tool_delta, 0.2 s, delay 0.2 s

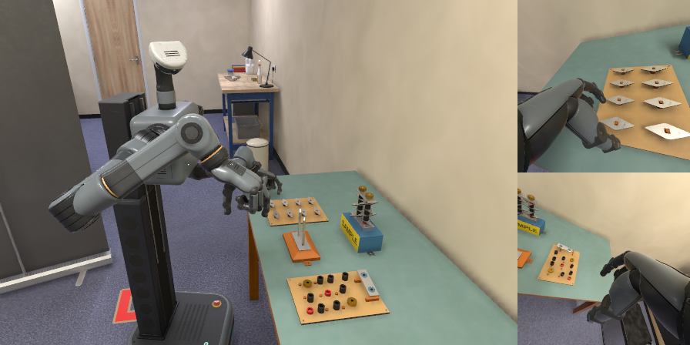R -29 393 665, 1 100 5, 97 0 -25, 48, tips 17 1 124, 27 87 125, 6 44 75, -13 41 67. L 52 697 1329, 16 94 -31, -76 -8 -65, 47, tips 17 -1 124, 27 -85 120, 6 -44 75, -13 -40 67. Base. Camera 754, 0 40 91, 100 0 0

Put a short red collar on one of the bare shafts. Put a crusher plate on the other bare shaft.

R513544584496510527479t500515500i499487500m500500500r500500500 L498500506500500500476t500480484i499511489m500500501r500500501 B500500500
